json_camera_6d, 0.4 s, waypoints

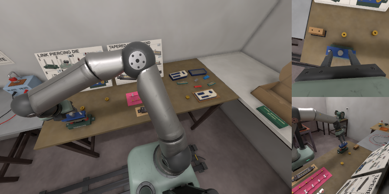R -407 83 516, -21 26 94, 87 -39 30, 50. Base. Camera 585, 0 -62 -79
{"arm": {"position": [-0.407, 0.083, 0.516], "rotation": [-0.445, -0.884, 0.145, 0.870, -0.388, 0.304], "gripper": 0.050}, "base": [0.000, 0.000, 0.000]}

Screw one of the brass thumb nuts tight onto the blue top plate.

{"arm": {"position": [-0.421, 0.050, 0.548], "rotation": [-0.480, -0.806, 0.347, 0.870, -0.387, 0.305], "gripper": 0.050}, "base": [0.000, 0.000, 0.000]}
